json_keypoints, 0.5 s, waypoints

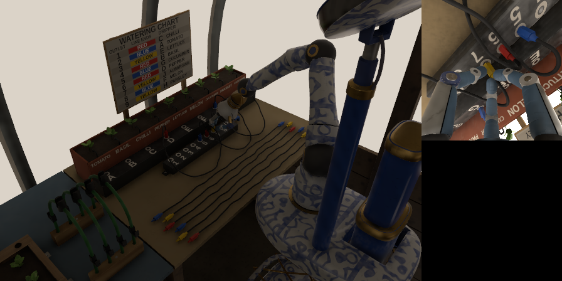R 592 -92 74, 51 18 -84, 79 29 54, 10, tips 0 -18 147, 9 7 143, -9 5 143. Base. Camera -322 887 1037, 55 -57 -62, -73 -69 -1
{"arm": {"points": [531.6, -113.9, 174.9, 580.5, -96.8, 65.7, 604.1, -88.1, 81.7], "thumb": [0.0, -17.7, 146.7], "index": [8.7, 6.7, 143.1], "middle": [-8.6, 5.0, 142.5]}, "base": [0.0, 0.0, 0.000]}

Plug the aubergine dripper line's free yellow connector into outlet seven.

{"arm": {"points": [532.6, -112.7, 157.0, 584.9, -94.3, 50.1, 600.7, -88.5, 60.7], "thumb": [0.0, -17.5, 147.0], "index": [2.7, 2.2, 140.0], "middle": [-3.6, 2.4, 140.5]}, "base": [-0.1, -0.1, 0.000]}
